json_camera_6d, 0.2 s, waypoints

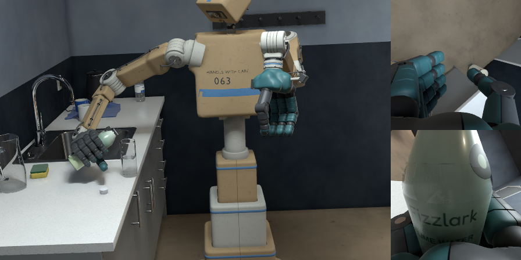R -394 95 2029, 34 25 -91, -51 -76 -40, 10, tips 0 -65 180, 43 -28 143, 14 -28 143, -14 -28 143, -43 -28 143. L 235 -10 1623, -4 100 -8, -56 -9 -82, 49, tips 0 39 180, 43 -35 184, 14 -35 184, -14 -35 184, -43 -35 184. Camera 772, -5 -96 -28
{"right": {"position": [-0.394, 0.095, 2.029], "rotation": [0.787, -0.603, 0.133, -0.513, -0.758, -0.403], "gripper": 0.010, "thumb": [0.000, -0.065, 0.180], "index": [0.043, -0.028, 0.143], "middle": [0.014, -0.028, 0.143], "ring": [-0.014, -0.028, 0.143], "little": [-0.043, -0.028, 0.143]}, "left": {"position": [0.235, -0.010, 1.623], "rotation": [0.827, -0.011, -0.562, -0.560, -0.090, -0.824], "gripper": 0.049, "thumb": [0.000, 0.039, 0.180], "index": [0.043, -0.035, 0.184], "middle": [0.014, -0.035, 0.184], "ring": [-0.014, -0.035, 0.184], "little": [-0.043, -0.035, 0.184]}}

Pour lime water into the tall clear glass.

{"right": {"position": [-0.397, 0.103, 2.030], "rotation": [0.690, -0.722, 0.052, -0.640, -0.642, -0.422], "gripper": 0.000, "thumb": [0.000, -0.063, 0.180], "index": [0.043, -0.034, 0.134], "middle": [0.014, -0.034, 0.134], "ring": [-0.014, -0.034, 0.134], "little": [-0.043, -0.034, 0.134]}, "left": {"position": [0.235, -0.010, 1.623], "rotation": [0.828, -0.011, -0.561, -0.560, -0.090, -0.824], "gripper": 0.048, "thumb": [0.000, 0.039, 0.180], "index": [0.043, -0.035, 0.184], "middle": [0.014, -0.035, 0.184], "ring": [-0.014, -0.036, 0.184], "little": [-0.043, -0.035, 0.184]}}
